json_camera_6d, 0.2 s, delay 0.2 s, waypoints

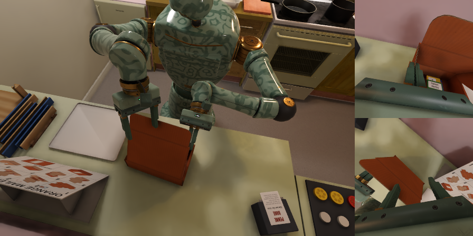R -100 31 512, 2 83 56, -78 36 -52, 74. L 42 98 615, -27 94 -21, -96 -25 11, 2. Base. Camera 711, 4 -57 -82
{"right": {"position": [-0.100, 0.031, 0.512], "rotation": [0.630, 0.423, -0.651, -0.776, 0.361, -0.517], "gripper": 0.074}, "left": {"position": [0.042, 0.098, 0.615], "rotation": [-0.051, -0.235, -0.971, -0.963, -0.247, 0.110], "gripper": 0.002}, "base": [0.000, 0.000, 0.000]}

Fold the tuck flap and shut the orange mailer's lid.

{"right": {"position": [-0.086, 0.029, 0.544], "rotation": [0.811, 0.350, -0.470, -0.583, 0.562, -0.587], "gripper": 0.074}, "left": {"position": [0.042, 0.097, 0.615], "rotation": [-0.054, -0.243, -0.969, -0.966, -0.234, 0.112], "gripper": 0.000}, "base": [0.000, 0.000, 0.000]}
